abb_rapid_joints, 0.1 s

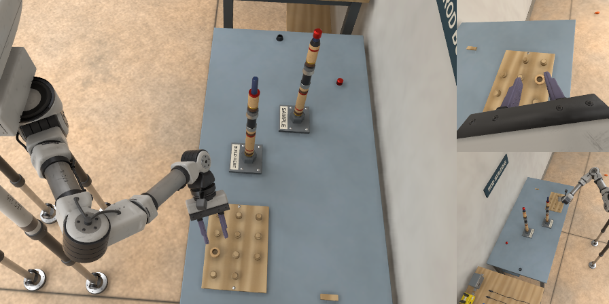R joints 65 100 -112 123 -130 98 135, 682 -205 95, 24 -69 -68, -95 -32 -1, 45. Torso joints 586. Base. Camera 725 -598 1267, -1 49 -87, 100 2 0
MoveAbsJ [64.7,99.6,-112.2,123.4,-129.8,98.3,134.6], vmax, fine, tool0;
g_MoveTo 44.8;
Set_torso [586.2];
Set_base [0.0,0.0,0.0];

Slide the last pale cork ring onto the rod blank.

MoveAbsJ [64.7,96.7,-115.0,119.8,-131.6,97.4,136.2], vmax, fine, tool0;
Set_base [0.0,0.2,0.0];
